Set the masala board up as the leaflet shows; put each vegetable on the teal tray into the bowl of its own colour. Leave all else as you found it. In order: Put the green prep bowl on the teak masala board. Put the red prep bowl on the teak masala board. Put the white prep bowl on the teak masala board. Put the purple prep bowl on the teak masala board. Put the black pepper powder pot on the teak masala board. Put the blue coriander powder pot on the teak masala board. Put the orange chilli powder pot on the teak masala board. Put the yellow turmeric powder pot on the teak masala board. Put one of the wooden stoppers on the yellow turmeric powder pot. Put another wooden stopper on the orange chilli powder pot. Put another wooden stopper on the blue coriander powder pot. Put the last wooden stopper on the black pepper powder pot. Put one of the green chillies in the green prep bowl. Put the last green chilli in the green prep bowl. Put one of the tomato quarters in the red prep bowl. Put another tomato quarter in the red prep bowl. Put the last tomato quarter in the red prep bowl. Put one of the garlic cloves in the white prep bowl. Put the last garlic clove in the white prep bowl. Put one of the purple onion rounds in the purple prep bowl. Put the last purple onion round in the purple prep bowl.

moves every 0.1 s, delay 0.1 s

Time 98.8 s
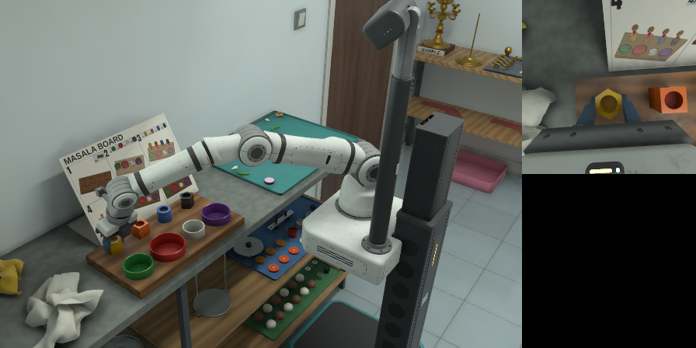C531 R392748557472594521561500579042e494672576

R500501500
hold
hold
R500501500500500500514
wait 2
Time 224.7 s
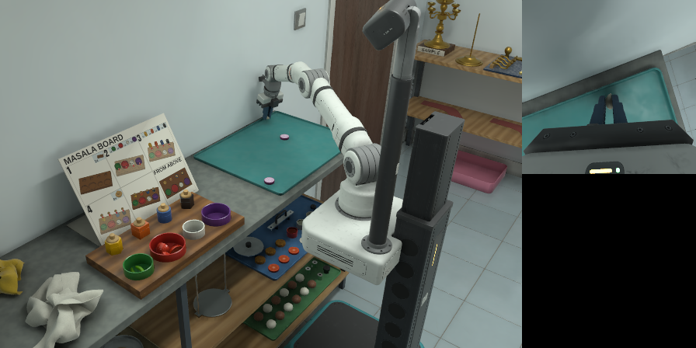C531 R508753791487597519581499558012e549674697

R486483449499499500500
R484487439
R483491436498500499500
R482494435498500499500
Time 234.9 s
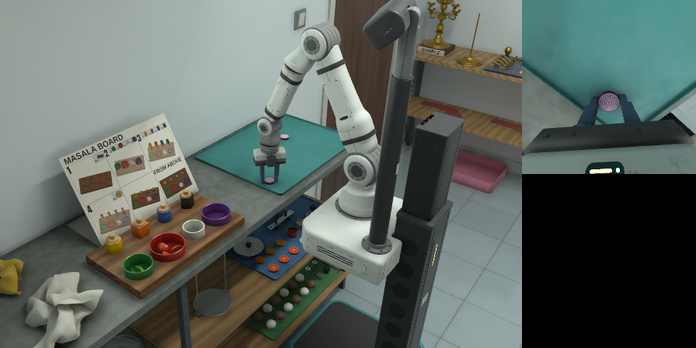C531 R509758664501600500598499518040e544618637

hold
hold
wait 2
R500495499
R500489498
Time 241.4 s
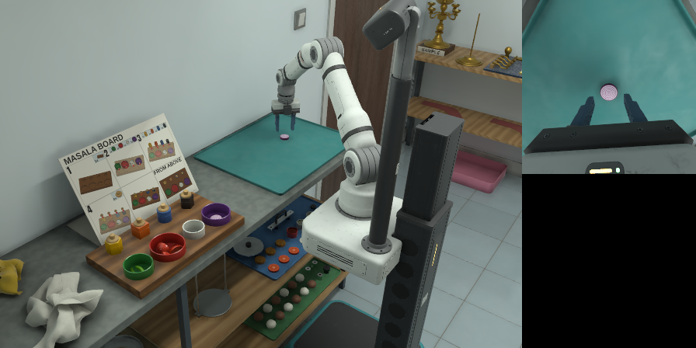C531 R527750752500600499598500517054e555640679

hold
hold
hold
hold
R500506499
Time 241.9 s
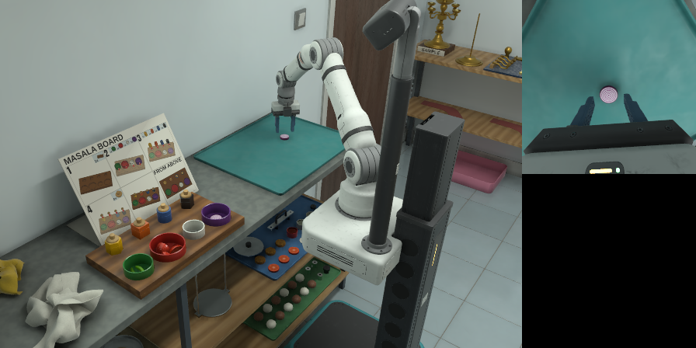C531 R527751752500600500598500517054e555641679

R499512499501500500500
R499515500
R500514500500500500497
R501512500500500500496
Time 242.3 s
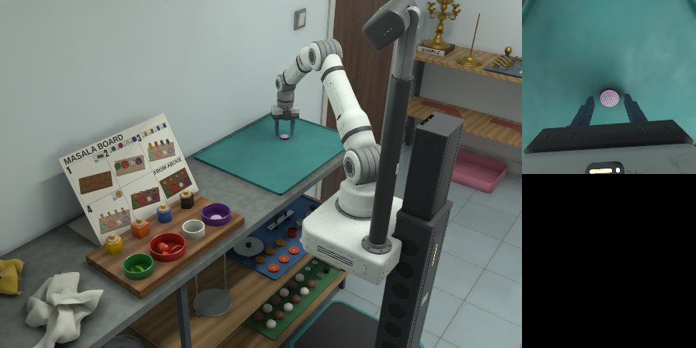C531 R527756752500600500598500518054e554643680

R500508500
R500503500500500500497
hold
R500500500500500500497
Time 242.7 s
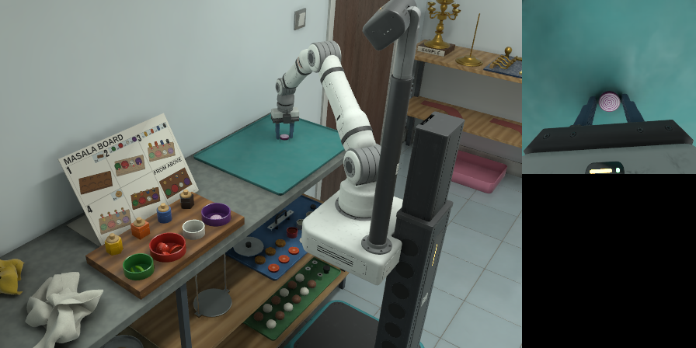C531 R527759752500600500598500518047e554644682

hold
R500500500500500500497
hold
R500499500500500500497
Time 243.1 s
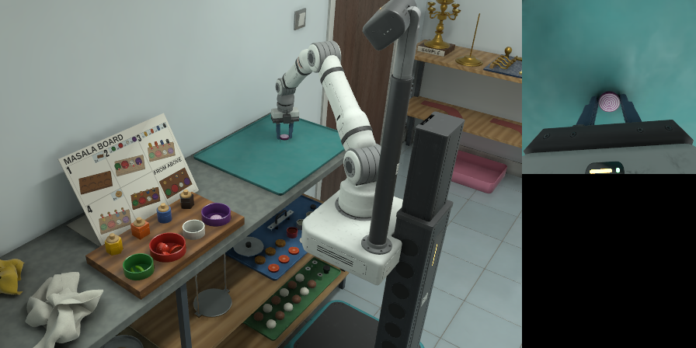C531 R527759752500600500598500517041e554645682

hold
R500500499500500500497
hold
hold
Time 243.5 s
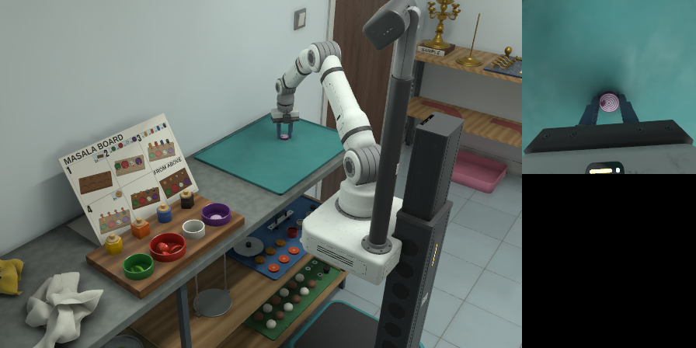C531 R527759752500600500598500518036e554645682

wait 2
R500495500
R500489499
R497483492
R493481482
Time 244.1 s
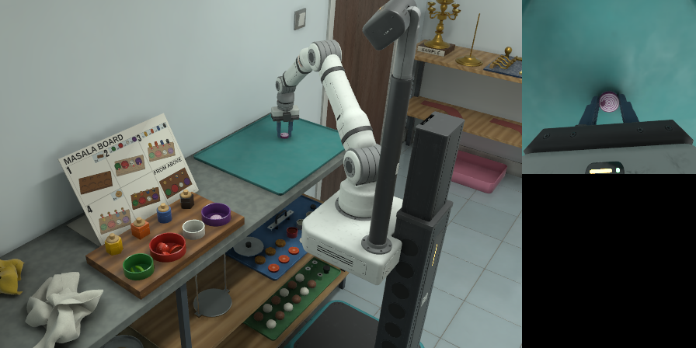C531 R527756751500600500598500517036e554643681

R486481465
R480483450
R476486440
R475489438
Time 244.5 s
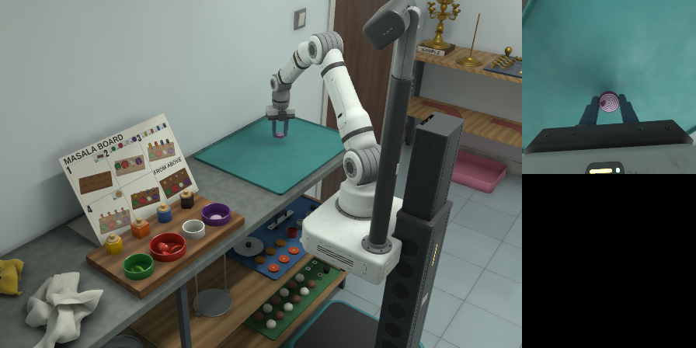C531 R520748735500600501598500517036e553634671

R475492437
R475494436
R475495435
R474495436
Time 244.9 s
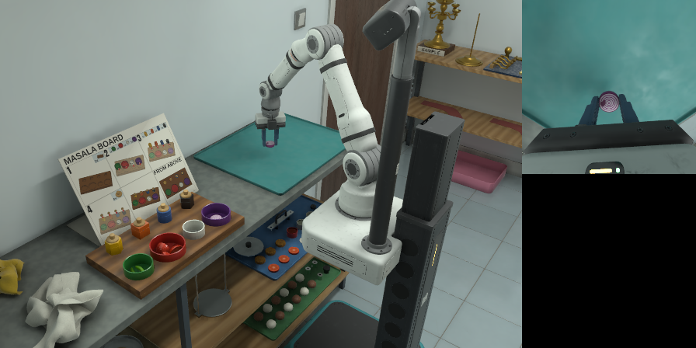C531 R509745708500600501598500517036e550623655

R474495436
R474495436
R475495436
R474495436
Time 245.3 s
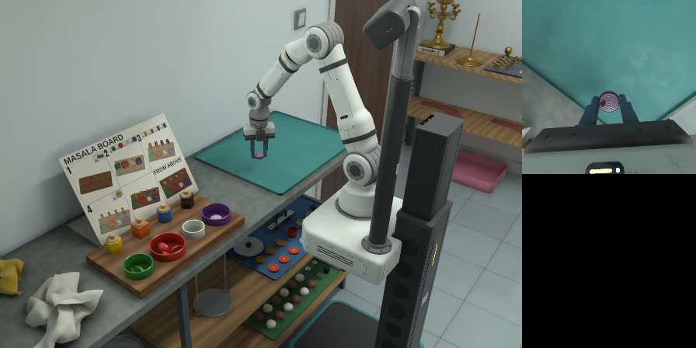C531 R498743681500600501598499517036e547617640

R474495436
R474494436
R474494436
R474495436
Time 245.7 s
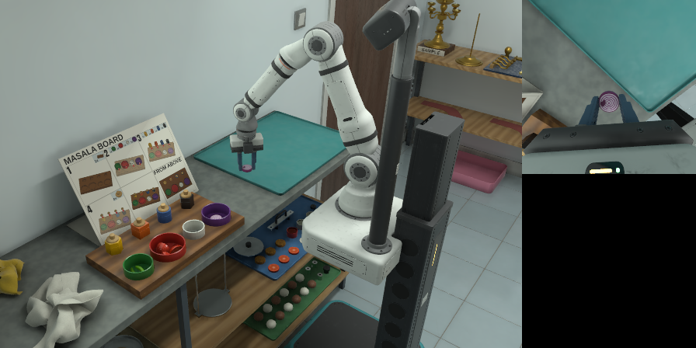C531 R488741654500600501598499517036e546614627

R474495436
R473495436
R473497435
R473499435
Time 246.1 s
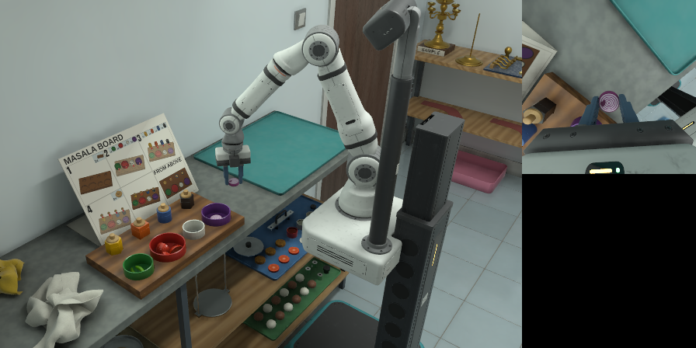C531 R477739627500600501598499517036e542614616

R474503438
R477508444
R483516459
R489523476
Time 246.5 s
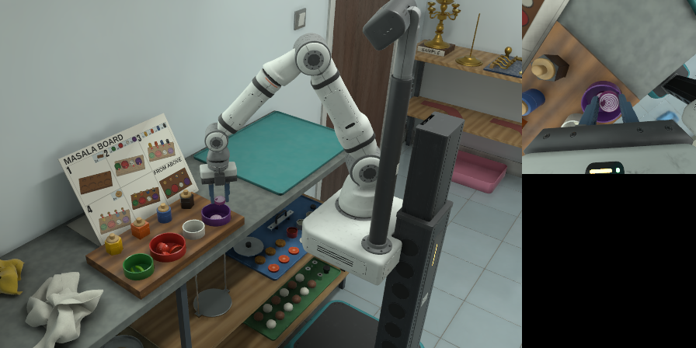C531 R467741602500600501598499517036e535617606

R495525490
R498522497
R499513500
R500504501499500500500
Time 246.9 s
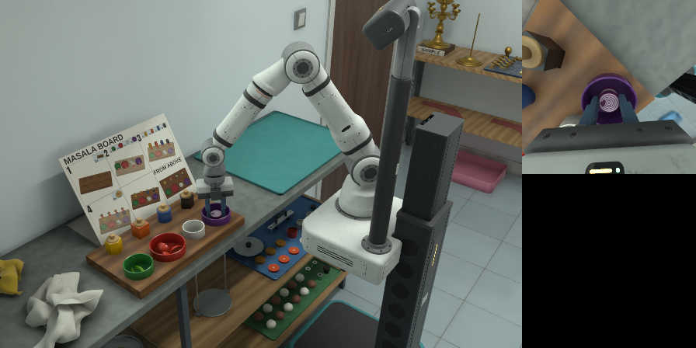C531 R465750598501600501598499517036e528622603

hold
hold
R500500499
R500502500
R500504500
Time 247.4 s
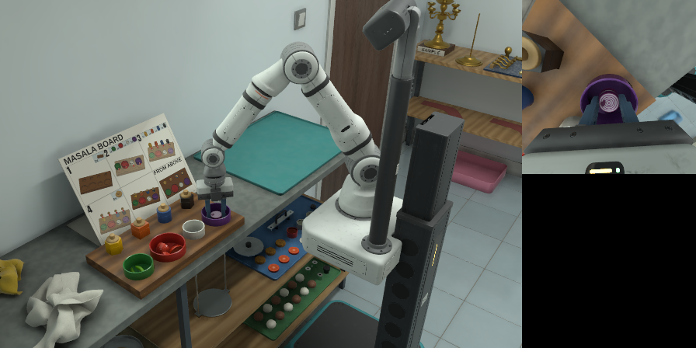C531 R465751598500600500598500517036e527622603

R500505500
R500505500
R500505500
R500500500
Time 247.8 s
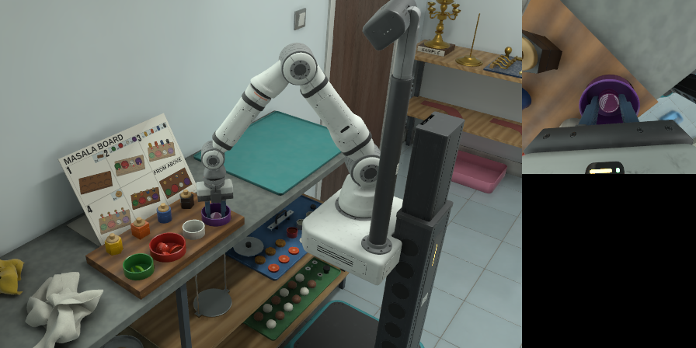C531 R465752598500600500598500517036e526623603

hold
hold
hold
hold
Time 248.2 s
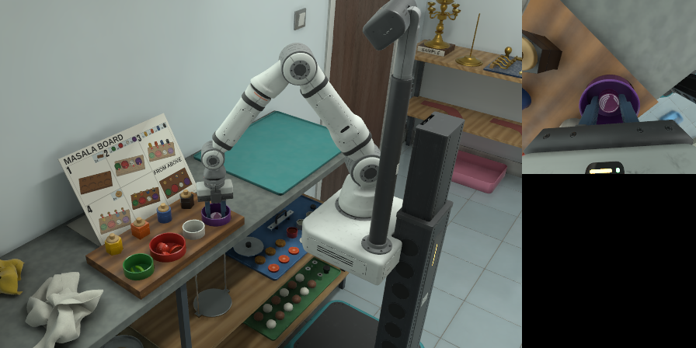C531 R465752598500600500598500517036e526623603

hold
R500500500500500500507
hold
hold
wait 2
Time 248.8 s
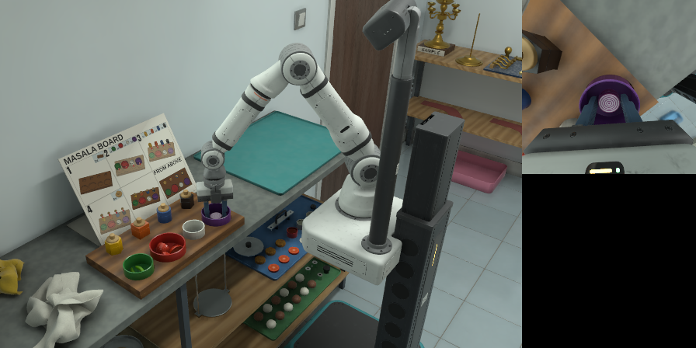C531 R465752598500600500598500517043e526623603

hold
R501484500
R502467500500500500540
R510453501500500501540
R519448501500500500540
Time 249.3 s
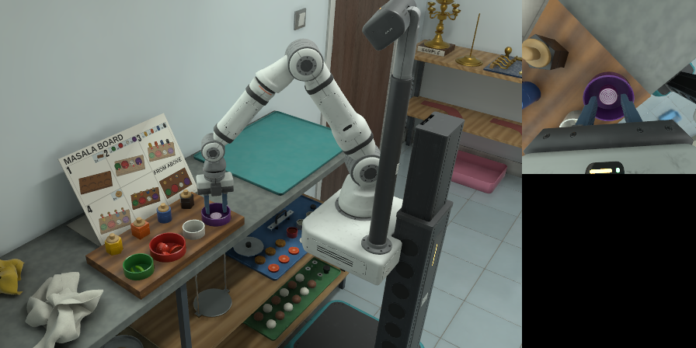C531 R466743598500600500598500517043e530620603

R532449503500500500540
R543454504500500500540
R547461504500500499540
R544468503500500499537
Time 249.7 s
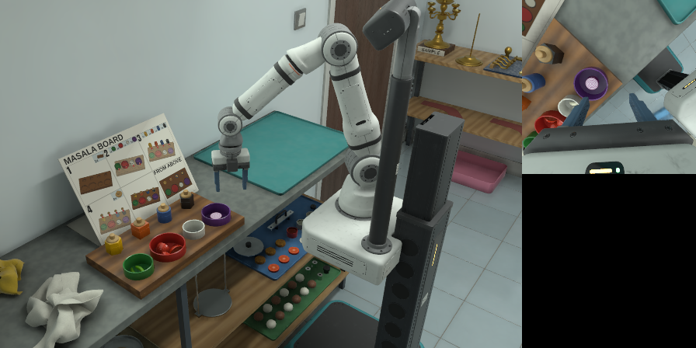C531 R480723600499600500598501517078e552610605

R533477502
R523484502
R511492501
hold
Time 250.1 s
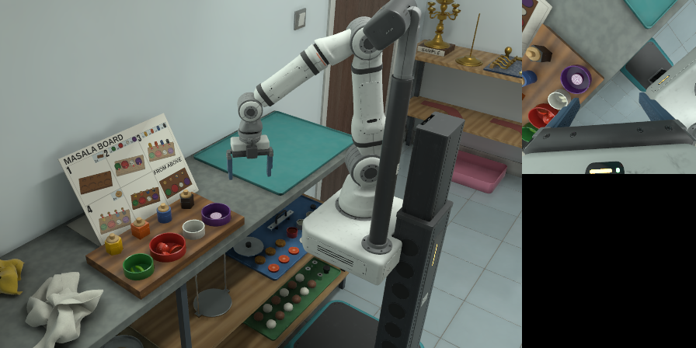C531 R493714600500600500598501517110e571606607

hold
hold
hold
hold
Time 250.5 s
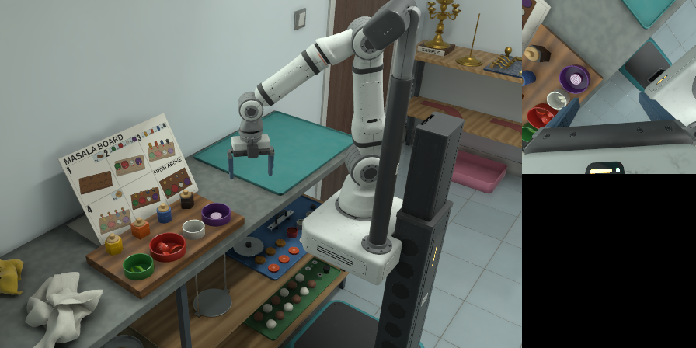C531 R493714600500600500598500517110e572606607

hold
hold
hold
hold
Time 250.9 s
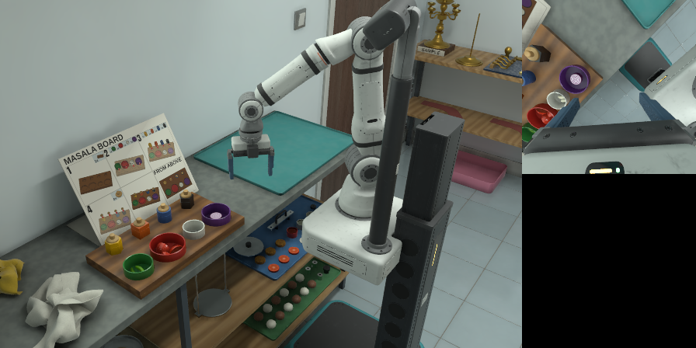C531 R493714600500600500598500517110e572606607

hold
hold
hold
hold
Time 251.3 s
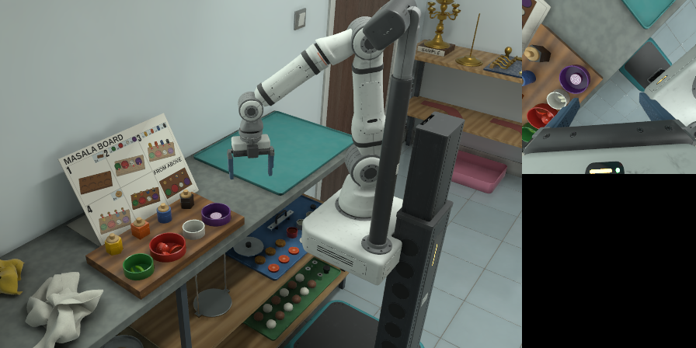C531 R493714600500600500598500517110e572606607

done
